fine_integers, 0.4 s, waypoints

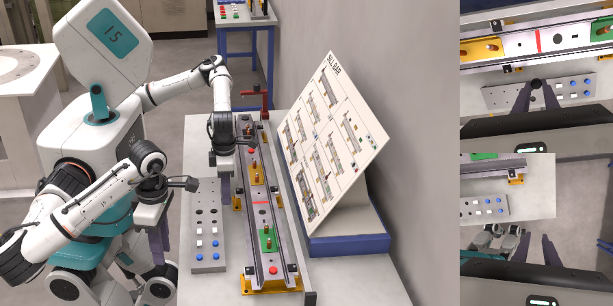R 338 -349 214, 0 0 -100, 0 -100 0, 31. L 415 14 99, 0 0 -100, 24 -97 0, 28. Base. Camera 648 -1070 982, -16 82 -55, 98 18 -3
33808,-34926,21381,31401,71,-3,3064,41517,1351,9896,31167,3832,-49,2846,0,0,0

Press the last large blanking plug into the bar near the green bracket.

33809,-34930,21380,31407,73,-6,3064,50751,-1740,14352,31173,3706,-18,0,-14,-2,1
